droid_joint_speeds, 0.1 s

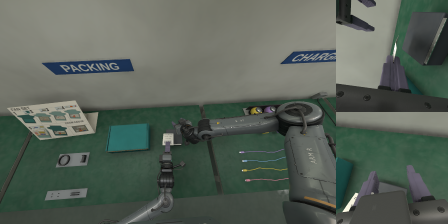R joints 82 35 -125 114 -17 -51 121, 483 -84 195, 63 23 -74, 34 -94 0, 55. L joints -14 10 -67 102 62 -13 91, 348 -10 167, 92 -9 -37, -38 -2 -93, 0. Torso joints 667. Base. Camera 222 -4 899, 44 -3 -90, -6 -100 0

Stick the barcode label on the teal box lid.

[0.00, 0.00, 0.00, -0.01, 0.01, 0.00, 0.00, 0.41, -0.01, 0.74, 0.44, 1.04, -0.44, -1.25, 0.22, 0.99, 0.003, 0.000, 0.000, 0.00]
